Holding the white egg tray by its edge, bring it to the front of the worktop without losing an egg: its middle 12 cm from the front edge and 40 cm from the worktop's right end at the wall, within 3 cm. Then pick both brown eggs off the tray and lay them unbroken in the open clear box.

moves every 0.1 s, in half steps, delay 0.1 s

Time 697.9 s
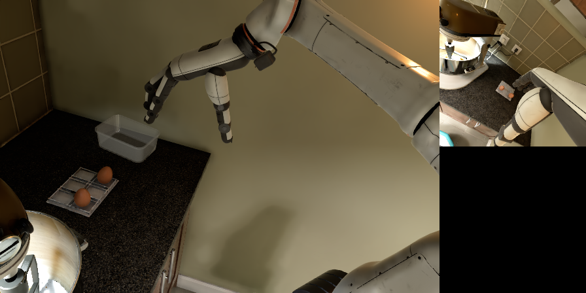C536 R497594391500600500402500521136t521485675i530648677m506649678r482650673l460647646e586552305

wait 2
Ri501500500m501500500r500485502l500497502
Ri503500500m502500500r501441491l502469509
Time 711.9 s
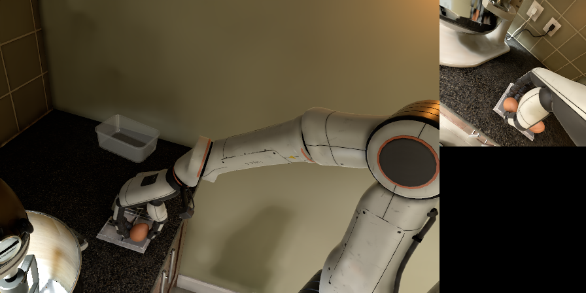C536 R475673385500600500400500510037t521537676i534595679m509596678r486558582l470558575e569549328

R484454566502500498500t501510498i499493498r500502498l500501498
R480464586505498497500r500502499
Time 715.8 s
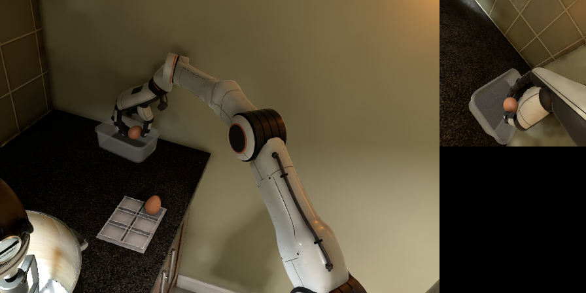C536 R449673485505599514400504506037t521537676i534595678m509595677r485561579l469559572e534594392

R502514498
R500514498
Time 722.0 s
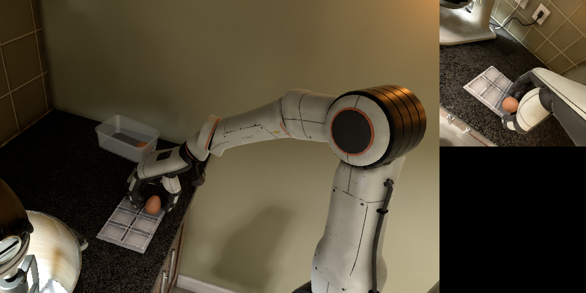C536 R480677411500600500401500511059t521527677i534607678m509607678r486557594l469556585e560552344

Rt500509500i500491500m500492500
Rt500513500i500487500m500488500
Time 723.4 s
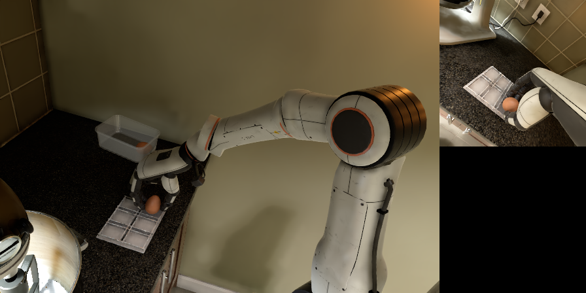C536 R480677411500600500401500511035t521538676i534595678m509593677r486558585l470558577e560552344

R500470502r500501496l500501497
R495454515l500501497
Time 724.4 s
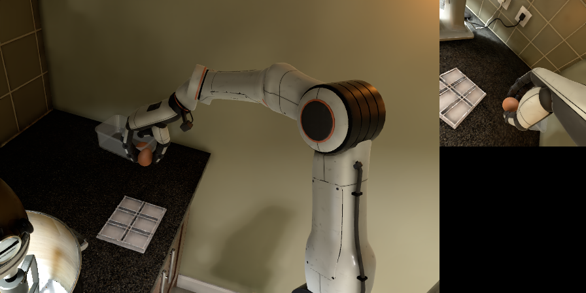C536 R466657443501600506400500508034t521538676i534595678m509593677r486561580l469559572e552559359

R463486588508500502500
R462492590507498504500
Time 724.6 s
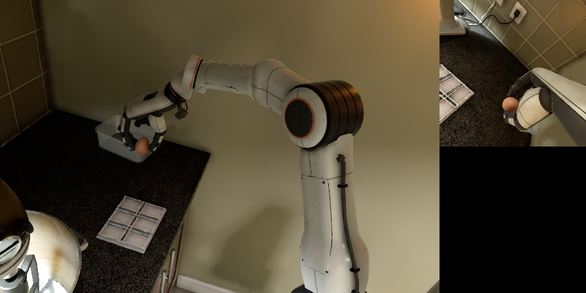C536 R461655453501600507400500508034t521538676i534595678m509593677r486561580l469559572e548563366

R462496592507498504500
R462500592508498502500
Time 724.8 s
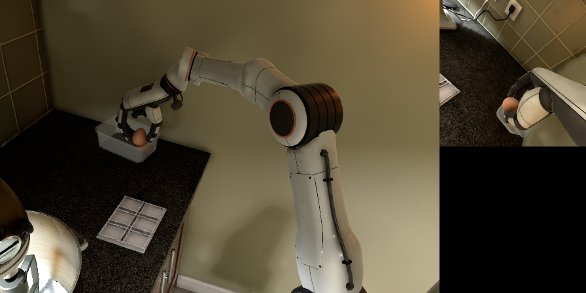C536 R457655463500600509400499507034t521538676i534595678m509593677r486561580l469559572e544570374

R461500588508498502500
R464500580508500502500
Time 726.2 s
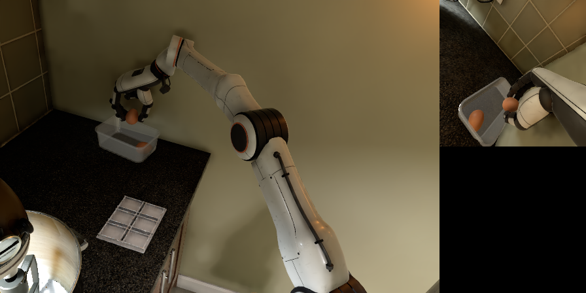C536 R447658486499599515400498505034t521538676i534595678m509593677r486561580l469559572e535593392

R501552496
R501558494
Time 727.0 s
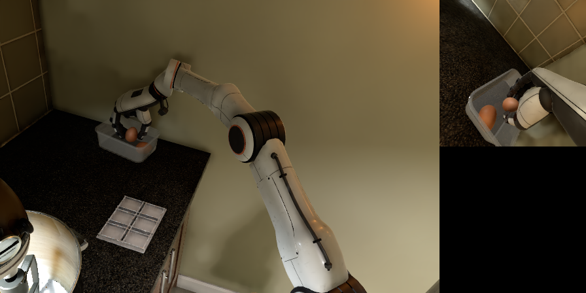C536 R446676486499599514400498505035t521537677i534594679m509592677r486561580l469559572e534596393

R501514496t501505499i500496499m500499500
R502506498t500502500i500499500l501500500
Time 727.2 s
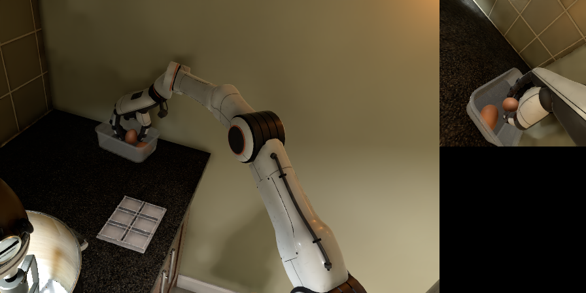C536 R446677486499599514400498505035t521537677i534594679m509592677r486561580l469559573e534596393

Rt500499500i500501500m500501500l500500499
Rt500498500i500501500m500501500
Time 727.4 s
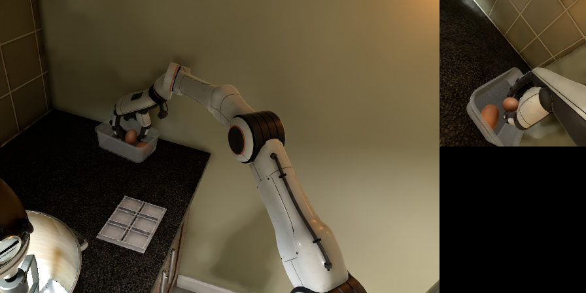C536 R446677486499599514400498505036t521537677i534595679m509593677r486561580l469559572e534596393

Rt500498500i500502500m500502500
Rt500497500i500503500m500503500
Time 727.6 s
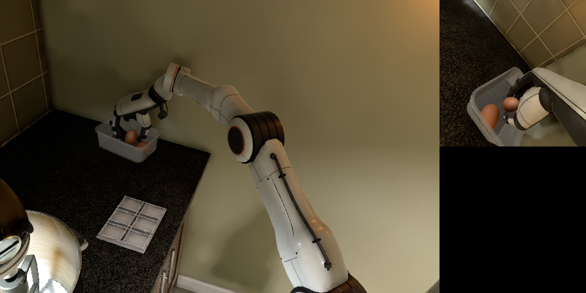C536 R446678486499599514400498505038t520536677i534596679m509594677r486561580l468559572e534596393

Rt500495500i500507500m500506500r500499502l500499502
Rt501495500i500507500m500507501r500500505l500499504
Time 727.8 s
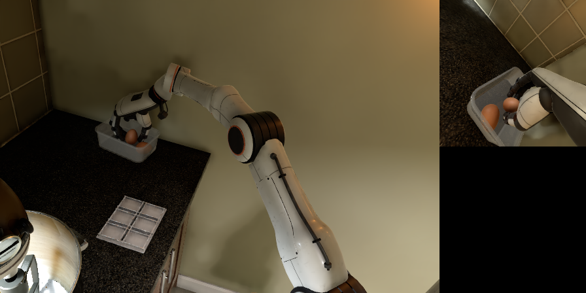C536 R447678486499599514400498505043t520533677i534599679m509597677r486561580l468559572e534596393

Rm500506501r500499506l502496506
Ri500501500r500495507l502498507
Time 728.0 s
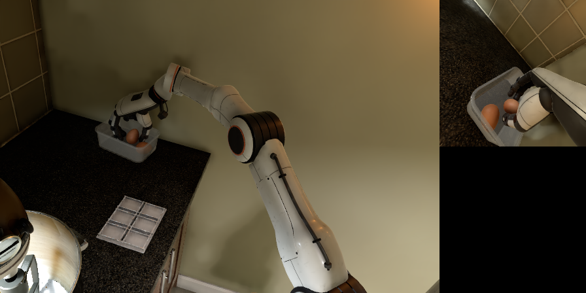C536 R447678486499599514400498505051t521530677i534604679m509601678r486560584l469557576e534596393

Rm500502500r500496506l501499503
Rr500499506l500500502
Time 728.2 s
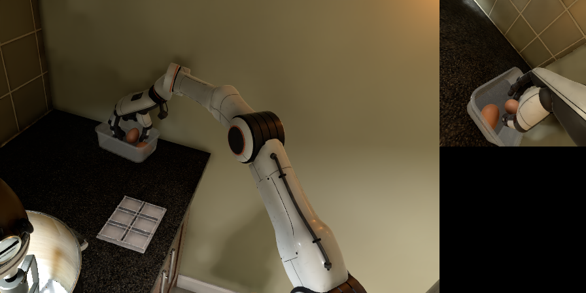C536 R446678486499599514400498505051t521530677i534603679m509602678r486556588l470556580e534596393

Ri500500499r500501505l500500502
Rr500500503
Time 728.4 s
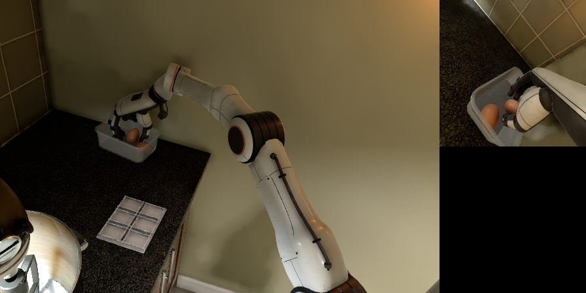C536 R446678486499599514400498505052t521530677i534603678m509603678r486557592l469556580e534596393

Rr500500502l501500502
Rl501500503
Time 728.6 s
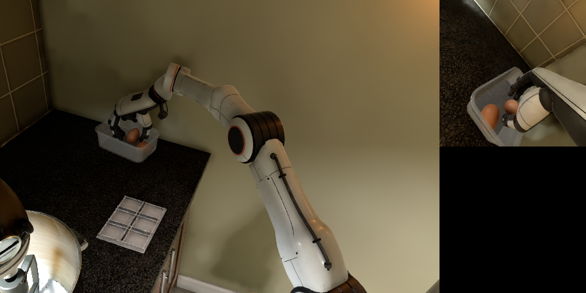C536 R446678486499599514400498505052t521530677i534603678m509603678r486557593l469556582e534596393

hold
hold
hold
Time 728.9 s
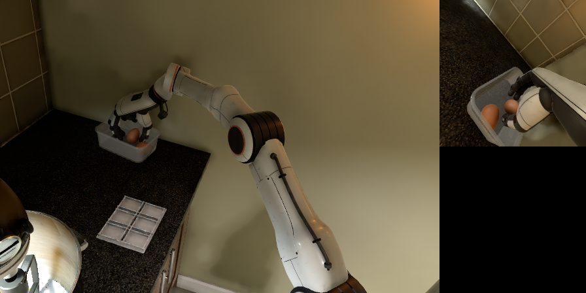C536 R446678486499599514400498505052t521530677i534603678m509603678r486557594l470556584e534596393

hold
R501496496
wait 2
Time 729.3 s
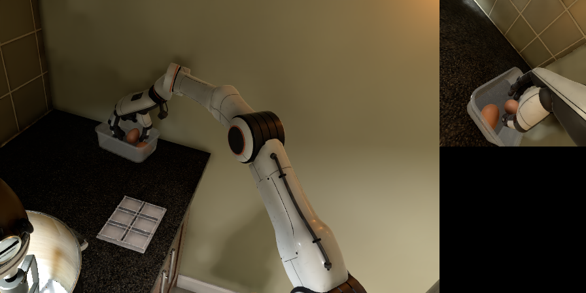C536 R446678486499599514400498505052t521530677i534603678m509603678r486557594l470556584e534596393

hold
R503482497
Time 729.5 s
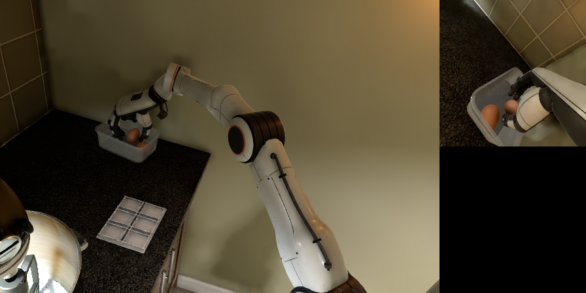C536 R446678486499599514400498505052t521530677i534603678m509603678r486557594l470556584e534596393

R503464497
R502438498
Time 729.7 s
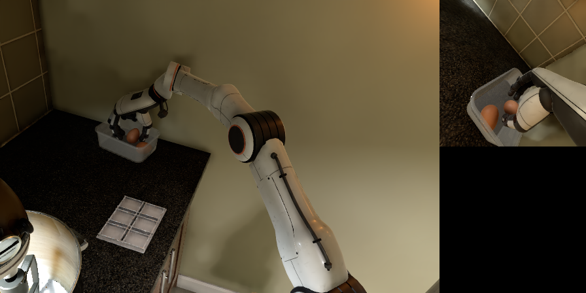C536 R446674486499599515400498505052t521530677i534603678m509603678r486557594l470556584e534594392

R503420497t500497500i500502500m500503500
R506404493t500491500i500508500m500508500
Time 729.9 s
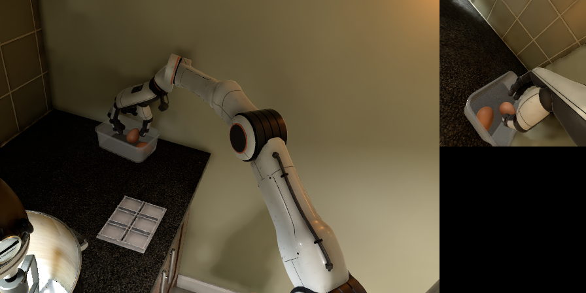C536 R447668486499599514400498505052t521530677i534603678m509603678r486557594l470556584e534594392

R512398484t500486500i500513500m500513500
R522408476m500511500
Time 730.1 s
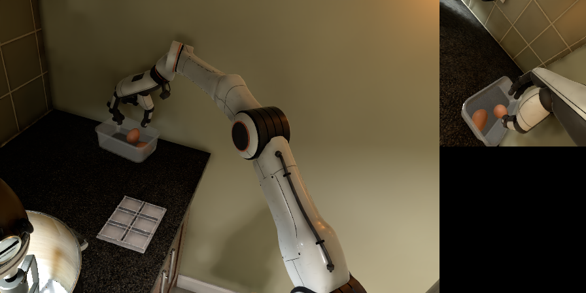C536 R448655484499599515400498505068t521522677i534611678m509611678r486557594l470556584e536590390

R529424469
R526448473
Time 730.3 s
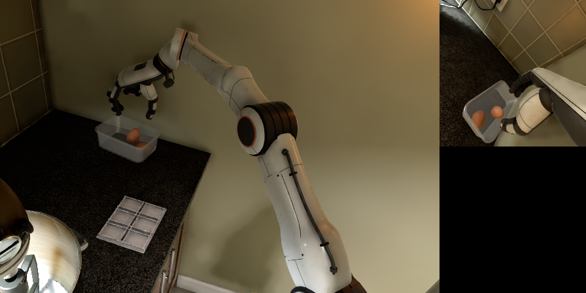C536 R451646481498599515400498505079t521516677i534616678m509617678r486557594l470556584e538584386

R516466481
R508484490
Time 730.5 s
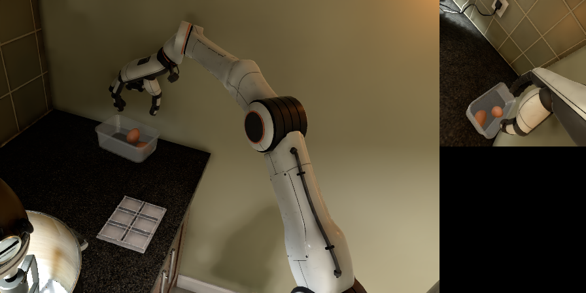C536 R452642479498599515400498505080t521516677i534617678m509617678r486557594l470556584e539581384

hold
hold
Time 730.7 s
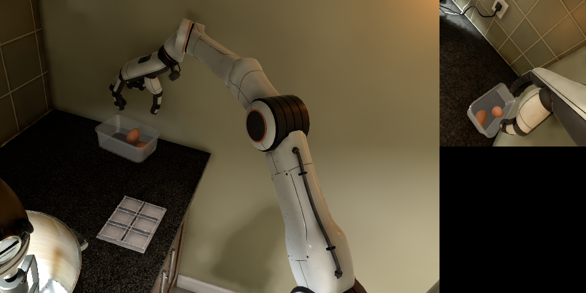C536 R453642479499599515400498505080t521516677i534617678m509617678r486557594l470556584e540580384

hold
hold
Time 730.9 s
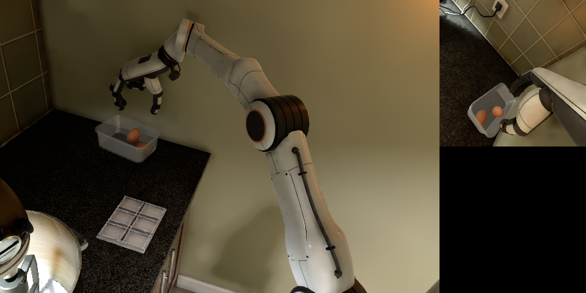C536 R453642479499599514400498505080t521516677i534617678m509617678r486557594l470556584e540581384

hold
hold
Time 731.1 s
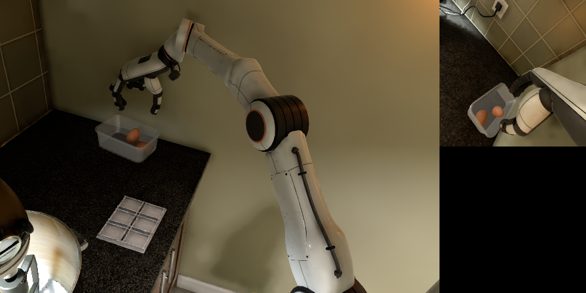C536 R453642479499599514400498505080t521516677i534617678m509617678r486557594l470556584e540581384

hold
hold
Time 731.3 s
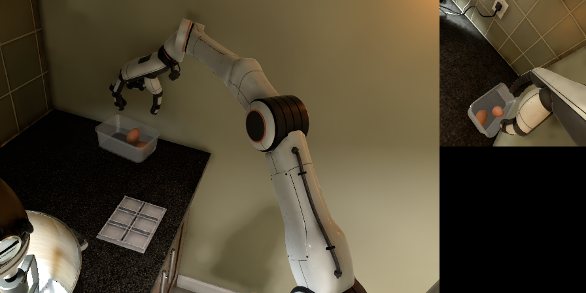C536 R453642479499599514400498505080t521516677i534617678m509617678r486557594l470556584e540581384

hold
hold
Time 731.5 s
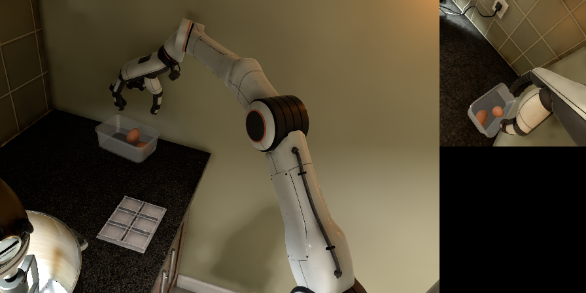C536 R453642479499599514400498505080t521516677i534617678m509617678r486557594l470556584e540581384

done
